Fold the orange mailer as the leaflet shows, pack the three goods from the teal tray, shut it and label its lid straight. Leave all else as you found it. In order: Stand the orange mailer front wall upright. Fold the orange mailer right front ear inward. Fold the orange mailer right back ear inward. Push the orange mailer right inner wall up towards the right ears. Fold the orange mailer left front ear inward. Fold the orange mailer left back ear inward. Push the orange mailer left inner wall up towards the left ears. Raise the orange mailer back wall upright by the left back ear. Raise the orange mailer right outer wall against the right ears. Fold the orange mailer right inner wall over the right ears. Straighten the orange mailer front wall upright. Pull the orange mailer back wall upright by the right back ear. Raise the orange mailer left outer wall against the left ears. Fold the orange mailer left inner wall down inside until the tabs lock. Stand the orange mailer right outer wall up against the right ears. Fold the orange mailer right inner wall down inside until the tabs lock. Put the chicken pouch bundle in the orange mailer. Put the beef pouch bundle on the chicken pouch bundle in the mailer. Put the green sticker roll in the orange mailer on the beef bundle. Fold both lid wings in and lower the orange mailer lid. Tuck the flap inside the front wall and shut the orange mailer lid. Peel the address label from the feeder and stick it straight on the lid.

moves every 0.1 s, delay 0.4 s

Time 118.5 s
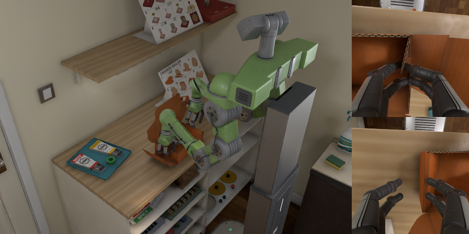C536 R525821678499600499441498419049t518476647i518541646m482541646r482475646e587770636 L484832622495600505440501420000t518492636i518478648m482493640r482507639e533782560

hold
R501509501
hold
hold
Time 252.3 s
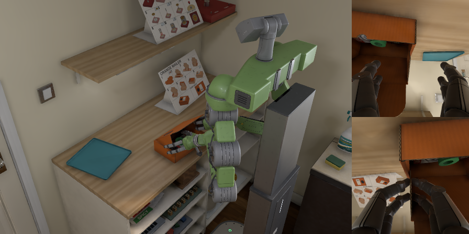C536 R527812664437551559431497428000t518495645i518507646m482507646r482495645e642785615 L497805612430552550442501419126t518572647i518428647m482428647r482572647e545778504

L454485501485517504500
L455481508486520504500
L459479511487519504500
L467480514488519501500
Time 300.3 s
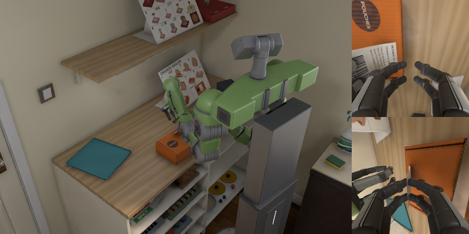C536 R511806647452576544555565448000t519491644i518501644m482501644r482491645e608798605 L494808666502599513428492569016t518516647i518484646m482485646r482515646e517769588

R503510495503500504500 L510519486498500501500
R502505497 L508518491
L504513495
Rt500524484i500479489m500478488r500537471 L501508498
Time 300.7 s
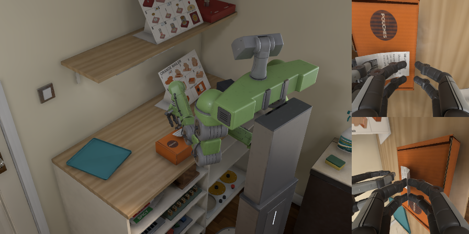C536 R514815644445567551548575454000t519491644i518501644m482501644r482491645e621800603 L498814658498600503427497568016t518516647i518484646m482485646r482515646e521771584

L500506499
Lm500499501
Lm500499501
Lr500501501
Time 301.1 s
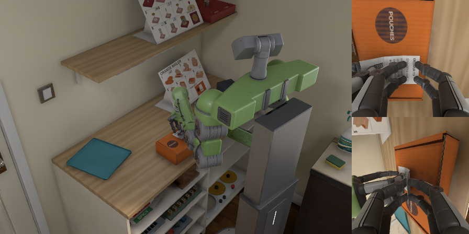C536 R515817643444564552546577455000t519491644i518501644m482501644r482491645e623800603 L501820655498600502427497569016t518516647i518485646m482485646r482515646e522775582

Lm500499501
Rt500519489i500484492m500483491r500530480 Li500499501r500502501
Rt500507497i500494498m500494498r500511495
R500499500t500499500i500501500m500500501r500499500 L501506498
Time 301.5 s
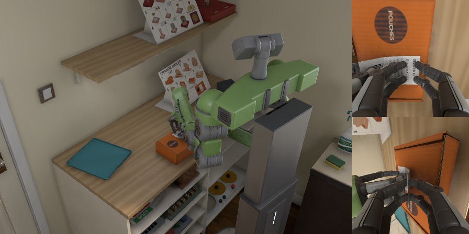C536 R515817643444564552547576455000t519491644i518501644m482501644r482491645e623800603 L501820655497600502427497569015t518516646i518484646m482484646r482515646e522775582

Rt500499500m500501500r500499500 Lr500503501
Rt500499499i500502500m500502500r500499499 Lm500498501
Rt500499499i500502500m500503500r500499499 L500506499
Rt500494500i500508501m500509501r500495500
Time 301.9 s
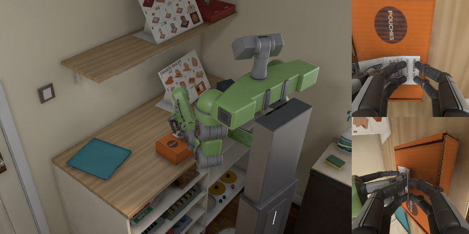C536 R515817643444564552547576455000t519490645i518502644m482502645r482490646e623800603 L501820655498600502427497569015t518516646i518484646m482485646r482515646e522775582

Rt500491501i500515501m500517501r500493501
Rt500493502i500513502m500519501 Li500498502m500497502r500503501
Rt500497501m500516501r500494501
Rt500500501i500504501m500511501r500494501 Lt500501501
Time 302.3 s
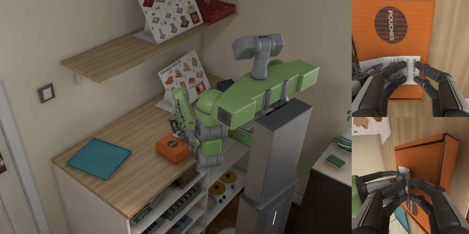C536 R515816643444564552547576455003t519487644i518506645m482505645r482488645e623800603 L501820655497600502427496569015t518516646i518485646m482485646r482515646e522775582

Rr500493501 Lr500503501
Rr500493502 Lt500500499
R500499499500500500500m500502500r500493502 Lt500500499i500498501m500497501
Rm500501500r500493502 Lr500502501
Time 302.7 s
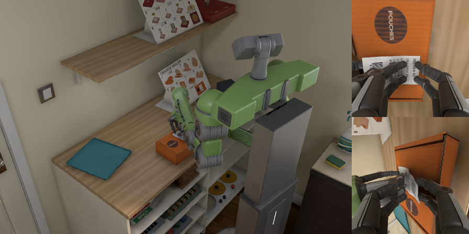C536 R515817643444564552546577456023t519480646i518519647m482523646r482484645e623800603 L501820655498600502427497569016t518516647i518484647m482485647r482516647e522775582

Rm500499500r500493502
R501499498m500498500r500493502
R502499497m500497500r500493502 Lr500501501
R505499495m500498500 Lt500500501
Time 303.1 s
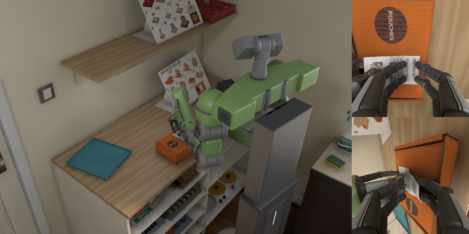C536 R515817643444564552546577456023t519481646i518520647m482525647r482482646e623800603 L501820656498600502427497569016t518516646i518484647m482484647r482517647e522775582

R508499492m500498500
R510499489m500499500 Li500499500
R511499488r500503499 Lr500502500
R512498489m500499500r500504499
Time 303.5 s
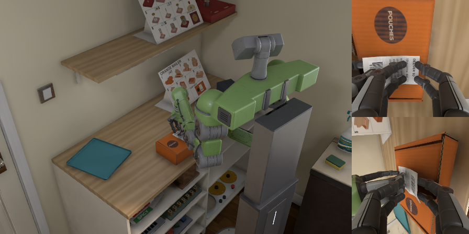C536 R515816642444564552546577456023t519481646i518520647m482522647r482479647e623800603 L501820656498600502427497569016t518516646i518484647m482484647r482516647e522775582

R511498489r500504499
R507499493r500503499 Lm500497501
hold
Lt500500499r500500501
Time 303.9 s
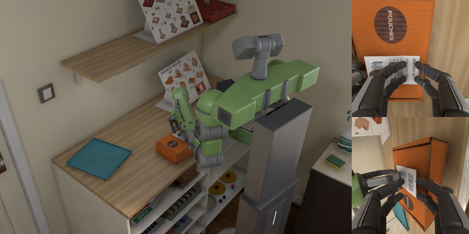C536 R520816638444564552546577456023t519481646i518520647m482520647r482478647e629799604 L501820656498600502427496569016t518516647i518484647m482484647r482517647e522775582

L501506498
hold
hold
Lt500500501
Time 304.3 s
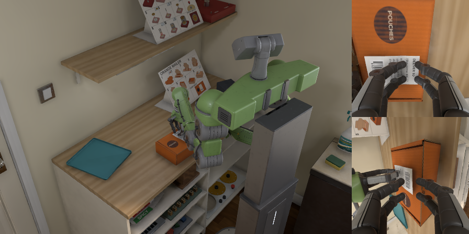C536 R522815636444564552546577456023t519481646i518520647m482520647r482480647e631799605 L501820656497600502427496569017t518516647i518484646m482484646r482517647e522775582

R500500500 Lr500499500
hold
hold
R509493499497500497500 L501499498499501499500
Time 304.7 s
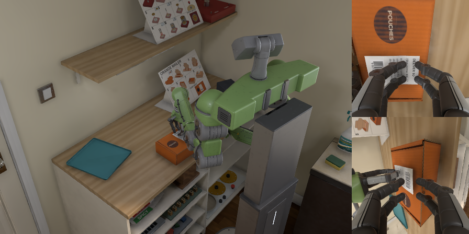C536 R522815636444564552546577456023t519481646i518520647m482520647r482480646e631799605 L501820656497600503427496568017t518516646i518484646m482484646r482517647e522775582

R519484499495500494500 L503494496i500500501
R528478506493500493500 L513492486500501500500
R534476515492500492500 L523495476i500501500m500501500
R538477523491500490500 L520505479m500502499
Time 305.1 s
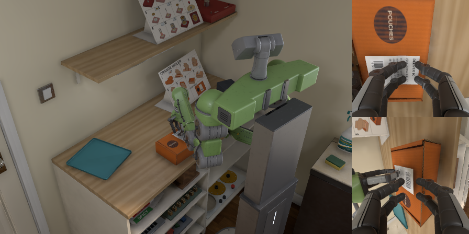C536 R523815636445566551548575454023t519481646i518520647m482520647r482480646e631798605 L501820655498600502428497569017t518516647i518483647m482483647r482517647e522775582

R538479529491500489500 L509512490
R536482535490500489500 L501510498
R532486538490500489500 L499504500m500501500
R527491537491501490500 L499499500
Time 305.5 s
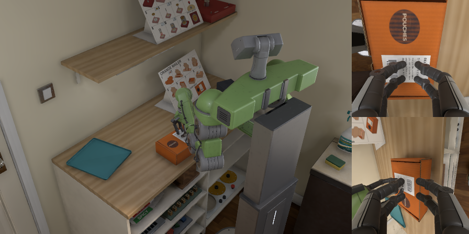C536 R537806642453577543556564447023t519481646i518520647m482520647r482481646e632795599 L508819649498600503428497570017t518516647i518484647m482482647r482516647e525777575

R521494532492501491500 L501494498
R513496519495501494500 L511492488
L521495478
L519504480
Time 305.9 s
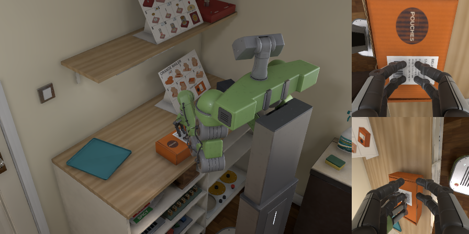C536 R549800654463587532564549440023t519481646i518520647m482520647r482481646e622791594 L508820648498600502428497570016t518516647i518484647m482483647r482516647e526777574

R501499497501500500500 L509511490
L502511498
L499503501
L499496500
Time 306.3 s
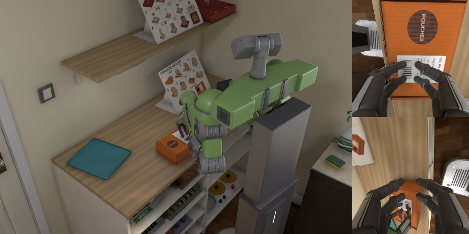C536 R554799661470591527566540437023t519481646i518520647m482520647r482481646e615786597 L514819643498600503428496570016t518516647i518484647m482484647r482516647e528778568

L497485500
L491471498
L483462494
L472462489
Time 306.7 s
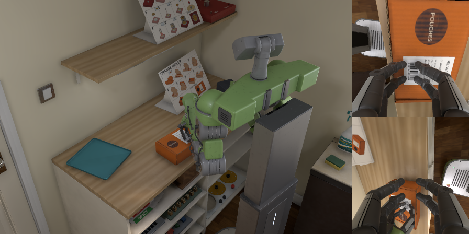C536 R554799661470591527566541437023t519481646i518520647m482520647r482481646e615787597 L515820642498600502428497570016t519516647i518484647m482484647r482516647e528779568

L462467484
L457476479e488484494
L458483476e489491493
L465490478
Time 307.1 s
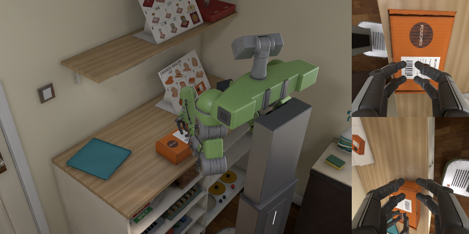C536 R554799661470591527566541437023t519481646i518520647m482520647r482481646e615787597 L508807640498600503428497570016t519516647i518484647m482484647r482516647e526770568

L473494482
L486498488
hold
hold
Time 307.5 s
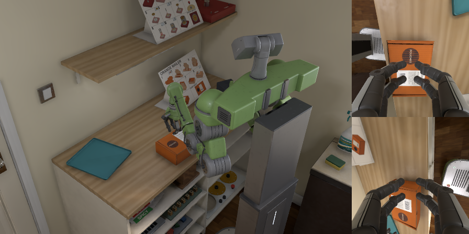C536 R554799661470591527566541437023t519481646i518520647m482520647r482481646e615786597 L491799631498600503428497569016t519516647i518484647m482484647r482516647e522765565

hold
hold
hold
L500499499
